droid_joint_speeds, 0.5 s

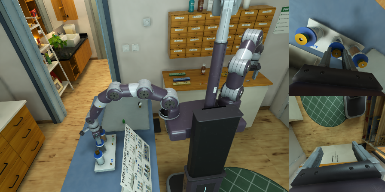R joints 48 3 28 97 1 53 -49, 298 -420 427, 0 0 -100, 0 100 0, 94. L joints 83 61 17 65 0 37 -157, 116 707 152, 0 0 -100, 96 27 0, 35. Torso joints 939. Base. Camera -720 404 1111, 81 -4 -59, -10 -99 -6

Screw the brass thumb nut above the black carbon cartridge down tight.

[0.00, 0.00, 0.00, 0.00, 0.00, 0.00, 0.00, 0.00, 0.00, -0.01, 0.01, 0.00, -0.02, 0.00, 1.17, 0.62, 0.000, 0.000, 0.000, 0.000]
